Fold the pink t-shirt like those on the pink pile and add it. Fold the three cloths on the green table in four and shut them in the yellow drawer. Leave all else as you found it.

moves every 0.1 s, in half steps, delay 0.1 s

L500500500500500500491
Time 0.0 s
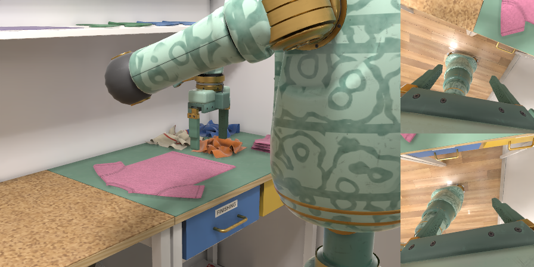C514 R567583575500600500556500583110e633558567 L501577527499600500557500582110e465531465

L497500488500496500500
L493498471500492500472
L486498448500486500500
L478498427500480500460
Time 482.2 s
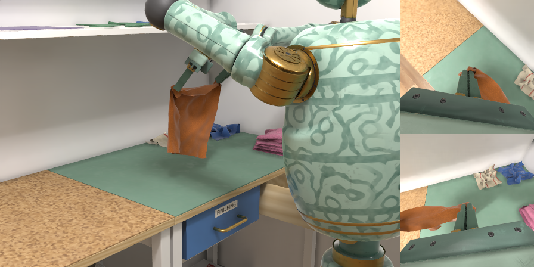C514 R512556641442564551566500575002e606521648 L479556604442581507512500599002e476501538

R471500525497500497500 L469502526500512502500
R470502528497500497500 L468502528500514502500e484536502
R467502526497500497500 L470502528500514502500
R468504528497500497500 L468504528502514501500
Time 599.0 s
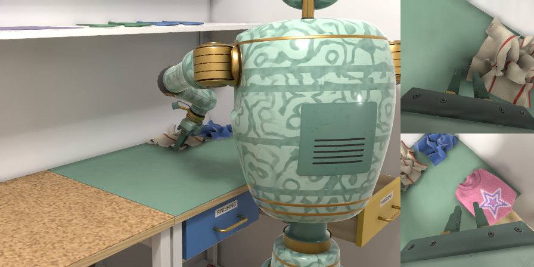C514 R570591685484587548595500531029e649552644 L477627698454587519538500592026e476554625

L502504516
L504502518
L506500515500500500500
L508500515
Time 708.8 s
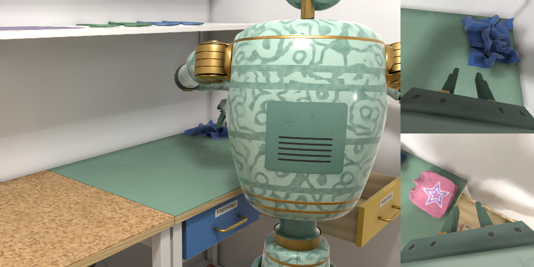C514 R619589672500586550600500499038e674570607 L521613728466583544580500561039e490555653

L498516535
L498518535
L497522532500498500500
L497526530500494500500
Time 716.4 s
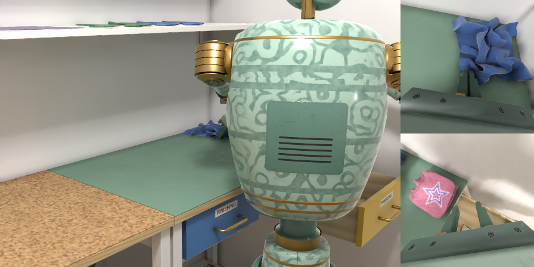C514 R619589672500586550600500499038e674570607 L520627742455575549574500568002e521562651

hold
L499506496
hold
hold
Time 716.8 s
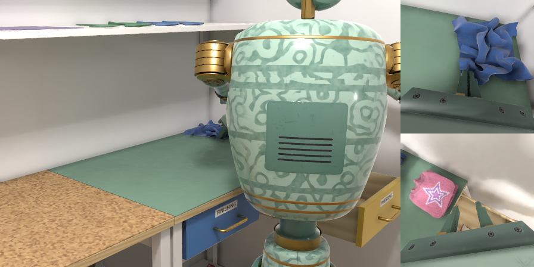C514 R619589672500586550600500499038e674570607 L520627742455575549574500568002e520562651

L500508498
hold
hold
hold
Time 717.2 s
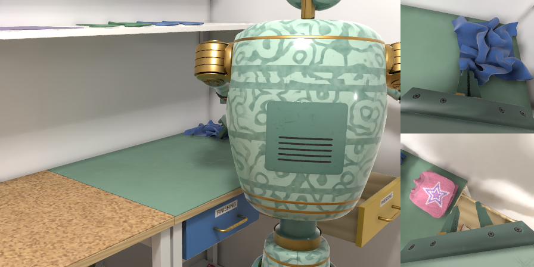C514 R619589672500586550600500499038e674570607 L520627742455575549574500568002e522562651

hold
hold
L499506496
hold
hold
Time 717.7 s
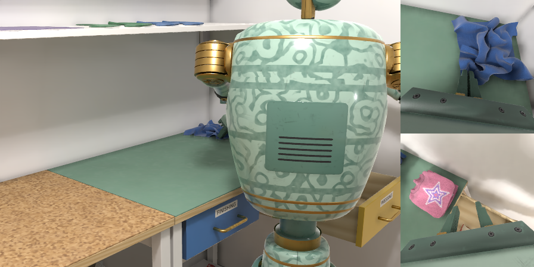C514 R619589672500586550600500499038e674570607 L520627742455575549574500568002e520562651

L500508498
hold
hold
hold
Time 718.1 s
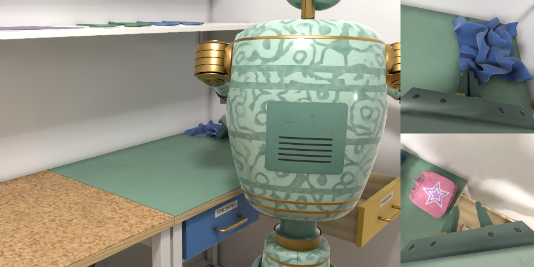C514 R619589672500586550600500499038e674570607 L520627742455575549574500568002e522562651

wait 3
L500506498
hold
hold
L499508496
hold
hold
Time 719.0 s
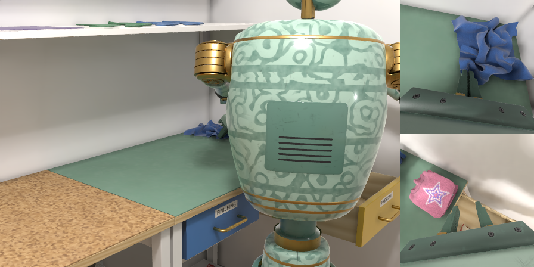C514 R619589672500586550600500499038e674570607 L520627742455575549574500568002e521562651

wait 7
L500506498
hold
L500508498
hold
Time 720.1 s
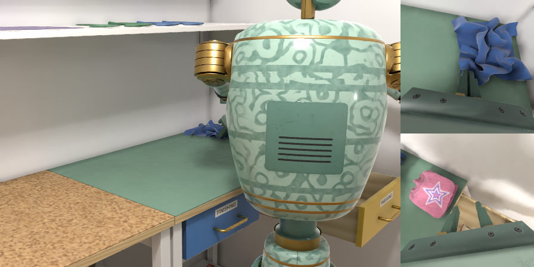C514 R619589672500586550600500499038e674570607 L520627742455575549574500568002e522562651

hold
hold
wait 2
L499506496
hold
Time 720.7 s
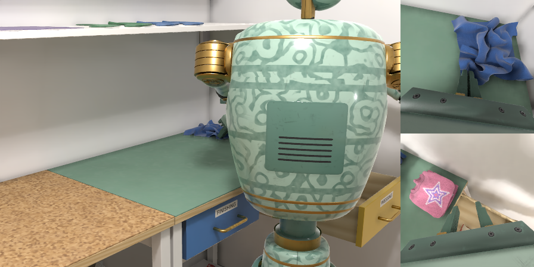C514 R619589672500586550600500499038e674570607 L520627742455575549574500568002e521562651

L498508499
hold
hold
hold
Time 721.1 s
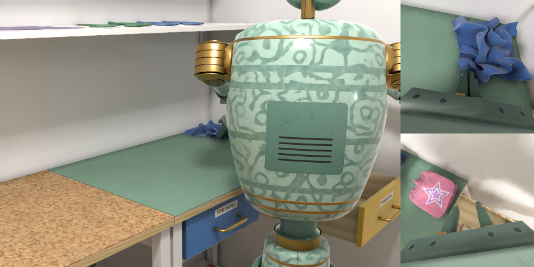C514 R619589672500586550600500499038e674570607 L520627742455575549574500568002e521562651

hold
hold
L494504491497500497500
L490500482495502495500
L481494474492506494500
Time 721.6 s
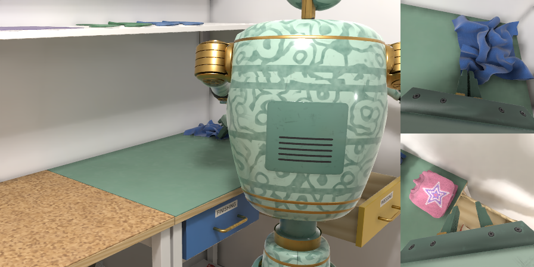C514 R619589672500586550600500499038e674570607 L519627740456576548574500567002e513562652

L475490465492508492500
L474492461492508494500
L474498461495506497500
L474500461497506497500
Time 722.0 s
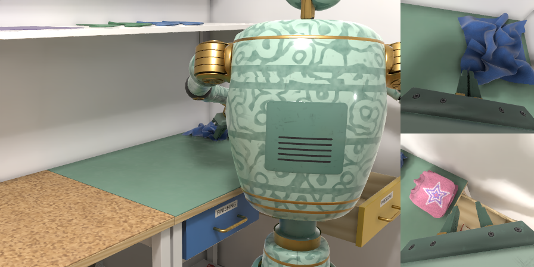C514 R619589672500586550600500499038e674570607 L514626733462580547578500563002e493562651

L474498461497508497500
L474498461496508499500
L474500461496506499500
L477500462497506497500e449490483
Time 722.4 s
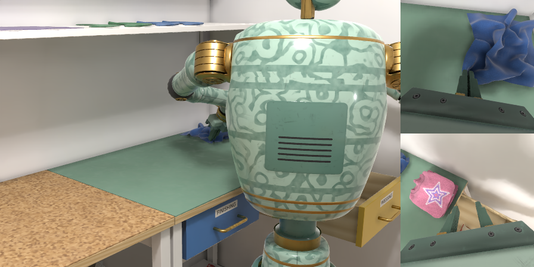C514 R619589672500586550600500499038e674570607 L510626725466581547581500559002e482561649

L475500463497506497500
L475500463498506499500
L475500463498508500500
L475498463498508500500
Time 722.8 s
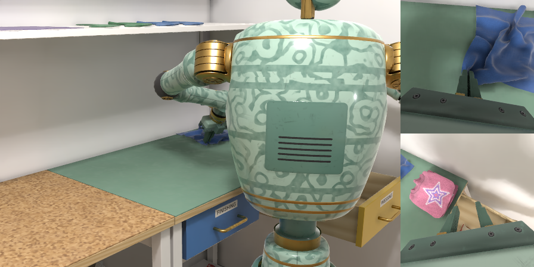C514 R619589672500586550600500499038e674570607 L503626716470582548584500554002e469559643

L475500463498508499500
L475500463498508499500
L475500465498508500500
L477500464498508500500
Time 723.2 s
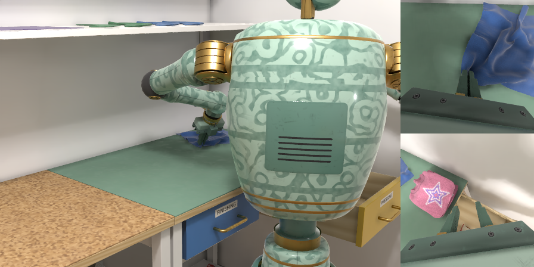C514 R619589672500586550600500499038e674570607 L499626709473583549587500549002e462558639

L477500462498508499500
L475500463500508498500
L473500463500508500500
L475500463498508500500
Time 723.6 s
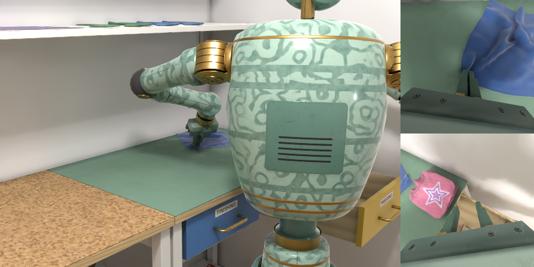C514 R619589672500586550600500499038e674570607 L492626701477583550590500543002e452556631

L477500462498508499500
L475500463498508499500
L475500463498508500500
L477500462
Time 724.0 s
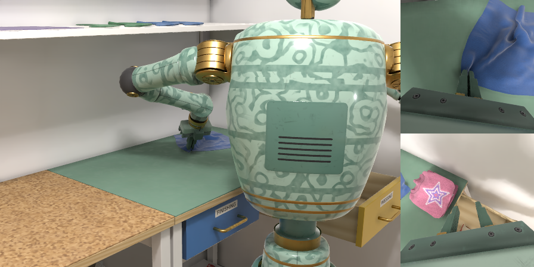C514 R619589672500586550600500499038e674570607 L488627694480584550592500538002e446554626

L478498460
L480498458498500499500
L483500457498498499500
L488500458498498499500
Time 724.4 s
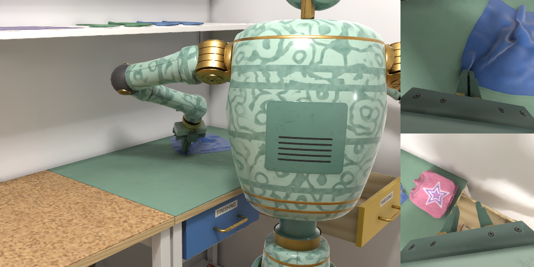C514 R619589672500586550600500499038e674570607 L483627683481585549593500537002e440551617

L492500457498498499500
L495500454
L497498453498498500500
L500498455498498500500
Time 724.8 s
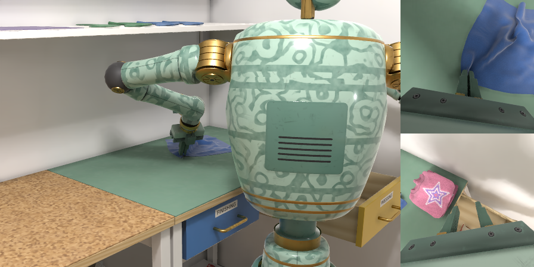C514 R619589672500586550600500499038e674570607 L481626674480586548592500538002e437549612

L501500454498498499500
L503500454498498499500
L503500454
L506498455498498500500
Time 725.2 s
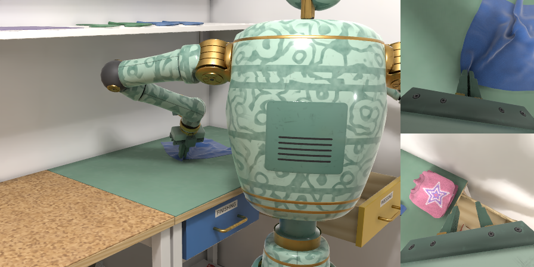C514 R619589672500586550600500499038e674570607 L482627664481586546592499540002e435547609

L506498457
L506500466498498499500
L504500474
L503500485
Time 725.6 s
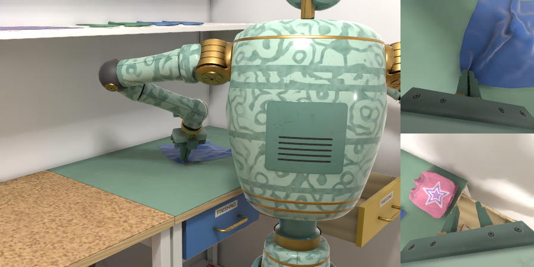C514 R619589672500586550600500499038e674570607 L483626657480587545591500541002e434547607

hold
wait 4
L502498501 B500500501
L503498503 B499499502
L503500505500502500500 B499499503
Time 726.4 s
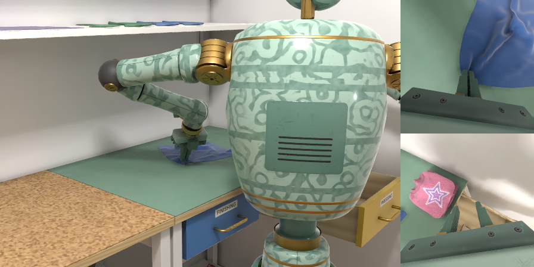C514 R619589672500586550600500499038e674570607 L484626656480587545591500541002e434547606

L506500507 B499499504
L507500511500502500500 B498499506
L507500513500504500500e508500515 B498499507
L509498512 B498499508
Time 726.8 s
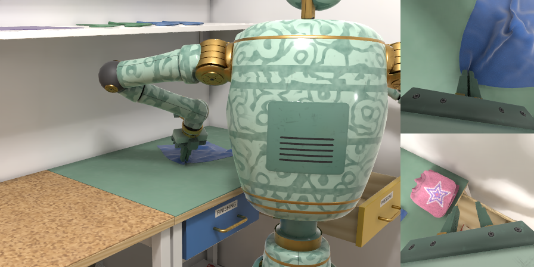C514 R617589672500586550600500500038e673570608 L483627656480587545591500541002e434547605

L512498516500504500500 B498498509
L512500516500504500500 B497498510
L514498517500504500500 B496498510
L515498519502506500500 B496497511
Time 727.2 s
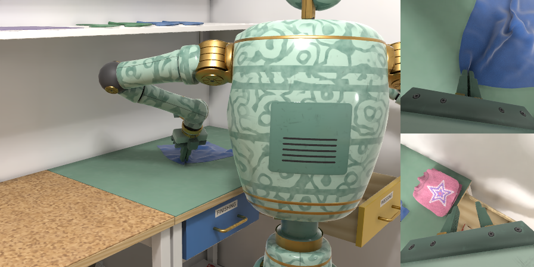C514 R614589672498586550600500503038e672570610 L484627656480587545591500541002e435549603

L516500523502506500500 B496497513
L516500525500506500500 B496497514
L518498524500506500500 B496497515
L521498526500506500500 B496497516
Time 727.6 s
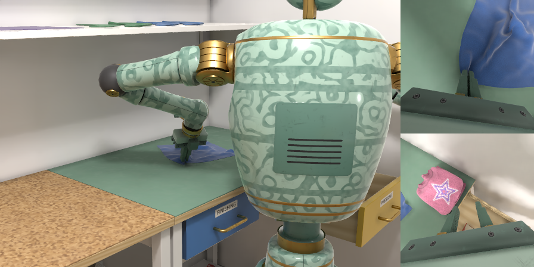C514 R610589672496586550600500507038e670570613 L484627656480587545591500540002e436551600

L521500528500506500500 B495497516
L522500530500508500500 B495496517
L522498532500508500500 B495496518
L522498534500508500500 B494496519
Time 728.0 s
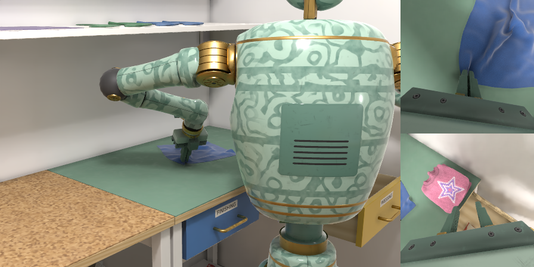C514 R606589672494586550599500512038e668570615 L484627656480587545591500540002e437552597

L524500533500508500500 B494496519
L526498533502508500500 B494495520
L527498535502508500500 B494495521
L527498537500510500500 B494496521
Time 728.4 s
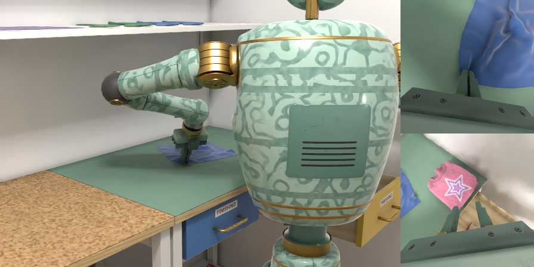C514 R599589672491586549598500518038e665570619 L484627656480587545591500541002e439555591

L528500539500510500500 B494496522
L528500539500510500500 B493495523
L528498539500510500500e520502534 B493495523
L530498540502510500500 B493495523
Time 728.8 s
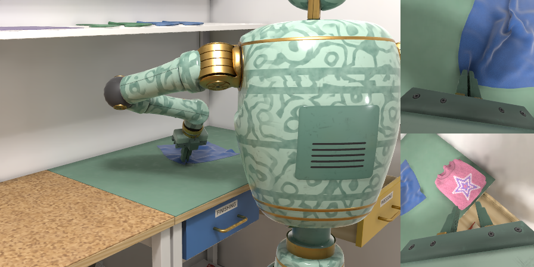C514 R592589671487587549597500525038e662570623 L484627656480587545592500540002e442557587

L530500540502510500500 B493495523
L530498540500510500500 B493495524
L531496542500510500500 B493495525
L531498544500510500500 B493494525
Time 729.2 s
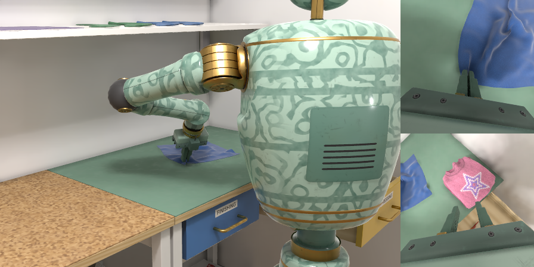C514 R586589669484586548595500531038e659570626 L484627657480587545592500540002e445558584

L533500542500510498500 B493494524
L533500542500510500500 B493495525
L531498542502510500500 B493495525
L531498542502510500500 B492495525
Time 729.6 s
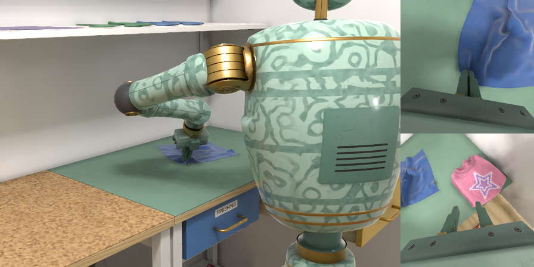C514 R579589668481586546592500538038e654570629 L485627657480587545592500540002e450560579

L533498544500512500500 B492494525
L533498542500512500500 B493494525
L533498542502510500500e527498535 B493495524
L531500542502510500500 B493495524
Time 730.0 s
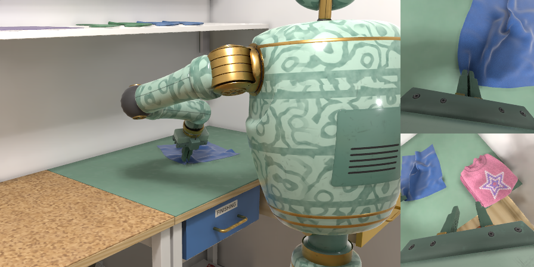C514 R571589664477586545589500546038e649569633 L485627657481587545592500540002e457561573

L531498542500510500500 B493495524
L532498540500510500500 B493495525
L532498540502510500500 B493495524
L528498539502510500500 B493495523
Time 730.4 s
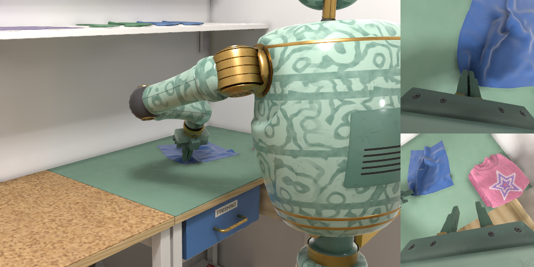C514 R564589661474586543585500552038e644569636 L485627657481587545592500539002e463561570

L528498539500510500500 B493495522
L530498538500510500500 B493495522
L529498536500508500500 B494495522
L527498535500508500500 B494495522
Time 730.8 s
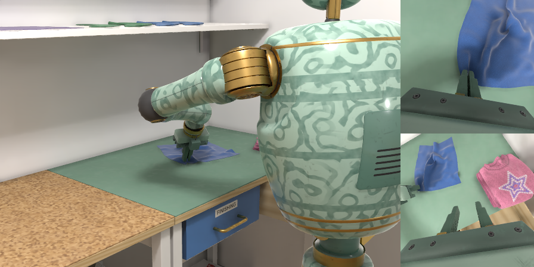C514 R558589658471586541581500558038e640569638 L485627657481587545592500539002e470562567

L525500535500508500500 B494496521
L525498535502508500500 B494496520
L524498533502508500500 B494496519
L524498531500508502500 B494496519
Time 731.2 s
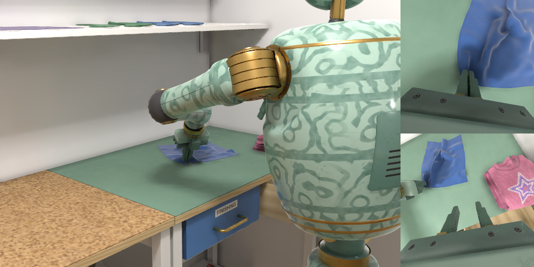C514 R552589654468586539578500563038e635569640 L485627657481587545592499539002e477562564

L523498529500508502500 B495496518
L523498529500508500500 B495496517
L521498528500506500500 B495496516
L521498526502506500500 B495497515
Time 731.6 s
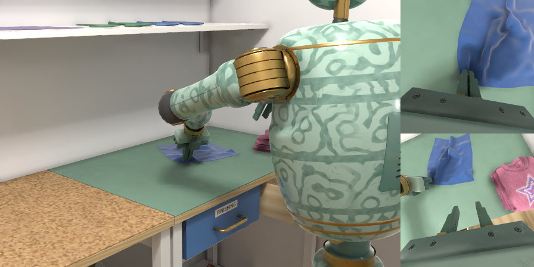C514 R548589651466586537575500567038e633569641 L485627657481587545592500539002e482562563

L518498524502506500500 B496497515
L515500521500506500500 B496497514
L515500521500506500500 B496497513
L517498521500504500500 B497498511
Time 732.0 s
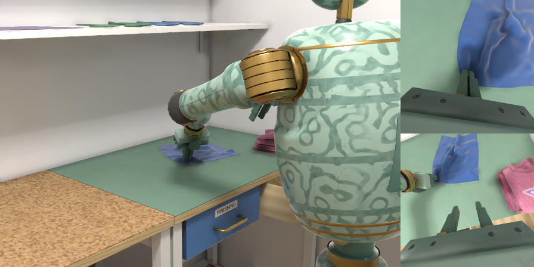C514 R544589648465587535571500570038e629569642 L485627657481587545592500539002e489562562

L514498517500504500500 B497498510
L510498516 B497498509
L510498514500504502500 B498498509
L511498512 B498499508
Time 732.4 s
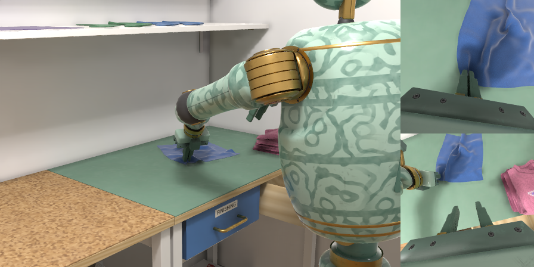C514 R542589646463586534569500572038e627569642 L485626657481587545592500539002e494562562

L509500510500502500500 B498499506
L506500507502502500500 B498499505
L506498507 B499499504
L505498505500502500500 B499499503
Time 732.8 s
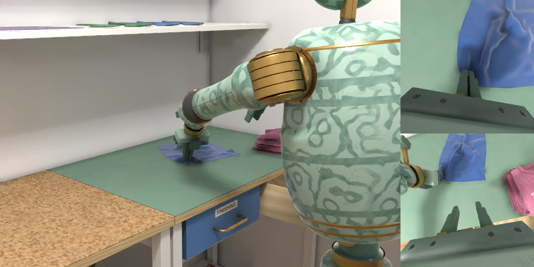C514 R541589645463586534568500574038e625569643 L485627657481587546592500539002e497562562

hold
hold
hold
L500500500
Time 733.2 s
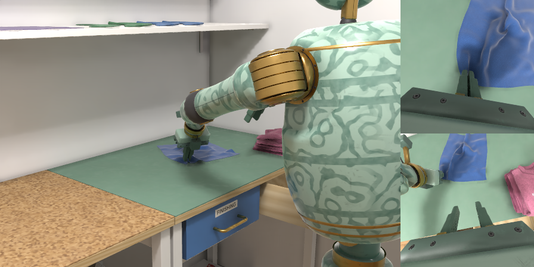C514 R540589645463586534567500574038e625569643 L486626657481587545592500539002e498562562

hold
hold
hold
R498504509
R494510520
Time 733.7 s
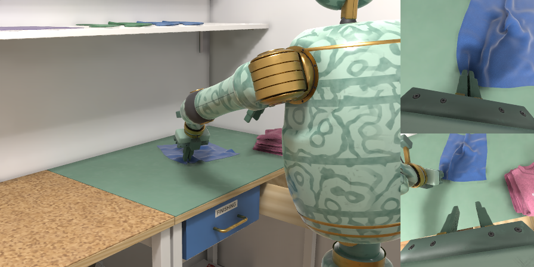C514 R540589645463586534567500574038e625570643 L486627657481587545592500539002e498562562

R491518533
R489524540
R488526544500502500500
R488526544
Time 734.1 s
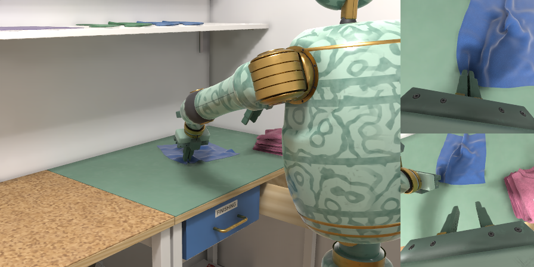C514 R538593653463587533567500574038e625572641 L486627657481587545592500539002e498562562

R487528542
R487530542
R487530540502502500500
R486532538
